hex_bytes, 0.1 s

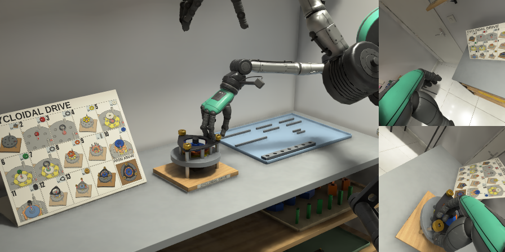R 86 639 1712, -1 100 2, -78 0 -63, 30, tips 15 24 124, 24 69 126, 6 69 125, -10 41 62, -22 40 56. L 52 207 1199, 0 100 -1, 100 0 3, 96, tips 15 12 123, 21 -106 124, 4 -106 125, -13 -107 122, -28 -104 102. Base. Camera 1572, 0 34 94, 100 0 0

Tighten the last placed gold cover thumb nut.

7FC8038017F77FB57CAF4800800800800800800800800800800800800800800800800800800800800800000800800800800800800800800800800800800800800800800800800
